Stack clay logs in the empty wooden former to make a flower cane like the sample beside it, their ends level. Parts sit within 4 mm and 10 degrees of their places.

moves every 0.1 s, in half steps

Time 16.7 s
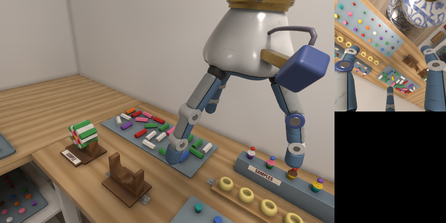C529 R517537305500600500412500548142t500418647i571541647m429541647e474469234

Rt500501500i499499500m501499500
Rt500502500i495497501m505497501
Rt500520506i484491505m516491505
Rt500528507i484491505m516491505
Rt500528506i485491503m515491503
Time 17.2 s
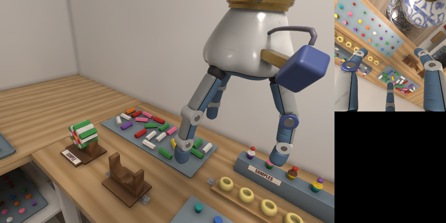C529 R517537305500600500412500548112t500439653i557533651m443533651e474469234

Rt500532501i490494501m510494501
Rt500535496i493496500m507496500
Rt500535492i493496499m507496499
Rt500533487i494497499m506497499
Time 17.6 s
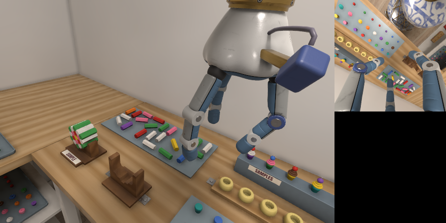C529 R517537305500600500412500548070t500480649i547527651m453527651e474469234

Rt500531483i494497499m506497499
Rt500528480i494497498m506497498
Rt500524477i495497498m505497498
Rt500520480i495497498m505497498
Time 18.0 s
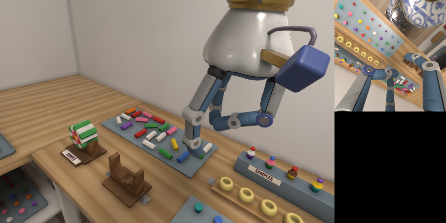C529 R517537305500600500412500548056t500514624i540523649m460523649e474469234

Rt500516482i495497497m505497497
Rt500511483i496498498 B502504500
B506513500
Rt500502494 B511526500
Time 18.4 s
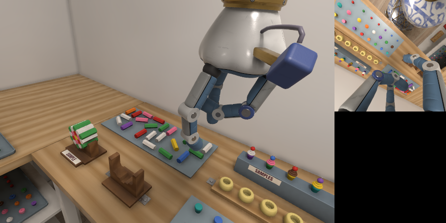C529 R515537307500600501412499548058t500528605i536521647m464521646e472469236

Rt500500496 B516539500
Rt500499496 B520548500
B523554500
Rt500500496 B524556500
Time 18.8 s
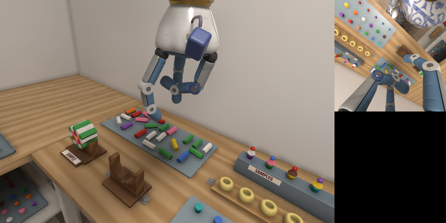C529 R500537325500600500412500548058t500527601i536521647m464521646e459469252

Rt500500498 B524556500
B522551500
B519543500
Rt500500501 B514532500
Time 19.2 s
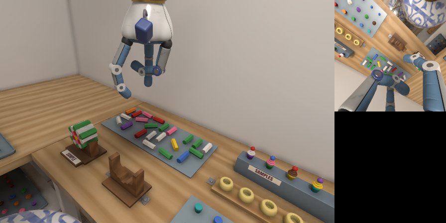C529 R486537343500600500412500548058t500528599i536521647m464521646e445469271

B508519500
Rt500500502 B503507500
hold
Rt500501502
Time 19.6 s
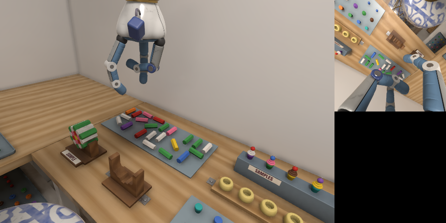C529 R484537345500600500412500548058t500528601i536521647m464521646e441469275

hold
hold
hold
R513510508500502500500
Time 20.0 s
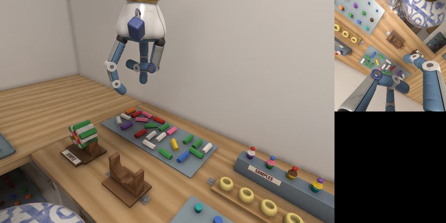C529 R484537345500600500412500548059t500529602i536521647m464521646e441469275

R529524516499510498500
R546538524497530497500
R557548529496550495500
R560552532493568492500
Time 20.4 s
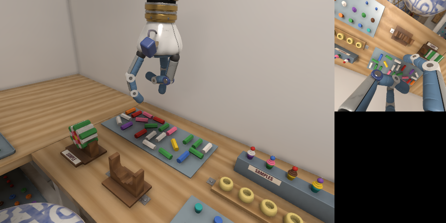C529 R495546351502600497428503570058t500529602i536521647m464521646e446470284

R555550532491576493500
R552548533491580493500
R552548535491580493500
R552550535490580495500
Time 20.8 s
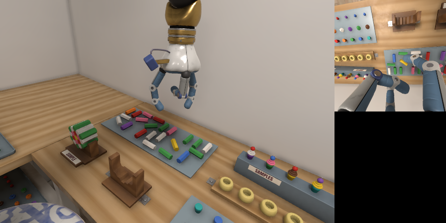C529 R506557358502599488479512597059t500529602i536521647m464521646e454475300

R550552536490580497500
R549554538489580499500
R547558539490580501500
R547564537490580501500
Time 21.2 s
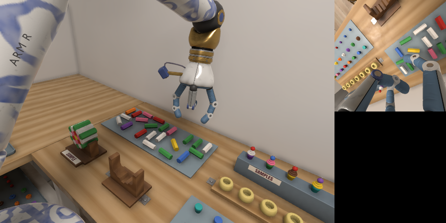C529 R516569365491598481537521591058t500529602i536521647m464521646e464486318

R543570534492578503500
R537574527494560502500
R529574522497540503500
R515562514501520502500
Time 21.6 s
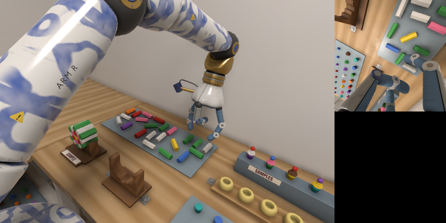C529 R523585371481596481568527568058t500529602i536521647m464521646e475501329

R506548504502506499500
R500528500
R500516500
R500506500
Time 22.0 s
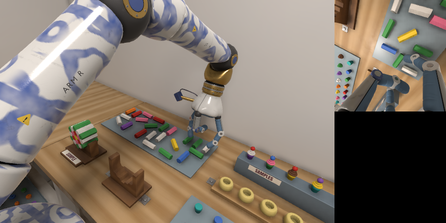C529 R523591371482597482569526568059t500529602i536521647m464521646e477503331

R500502500500500500500
hold
hold
R497510499
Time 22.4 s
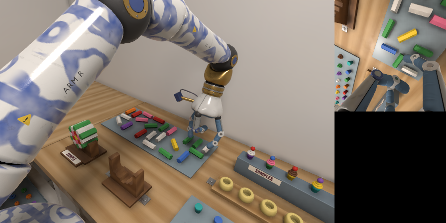C529 R523591371482597482569526568058t500529602i536521647m464521646e477504331

R497524499
R498530501t500500499
R498530501
R497526499t500499500
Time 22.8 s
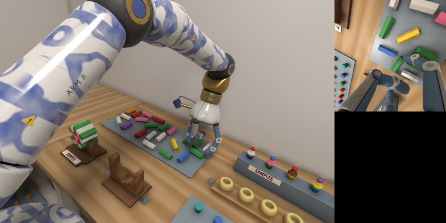C529 R523597371481597482569526568058t500529601i536521647m464521646e477505332

R497524499
R500520500t500500501e497510510
R500518500
R500512500
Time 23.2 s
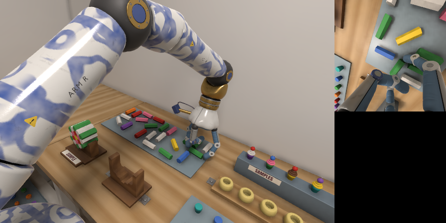C529 R522602371481597482568526568058t500528603i536521647m464521646e477507334

R502508499t500500499
R500504500
Rt500499500
Rt500500501
